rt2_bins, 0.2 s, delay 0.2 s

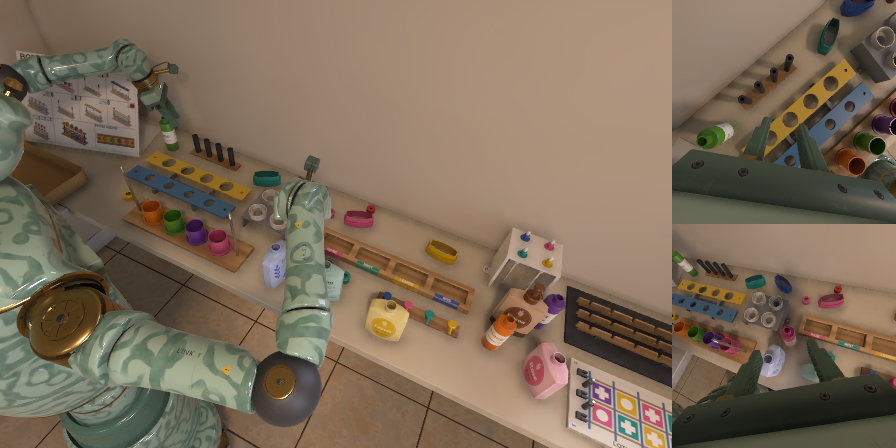R 508 -251 287, 45 46 -77, 71 -70 0, 61. L 573 358 209, 28 -22 -94, -63 -78 0, 36. Base. Camera 80 -655 902, 55 39 -74, 65 -76 8

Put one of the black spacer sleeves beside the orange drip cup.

0 128 128 128 128 128 128 112 146 139 108 126 122 169 172 128 128 128
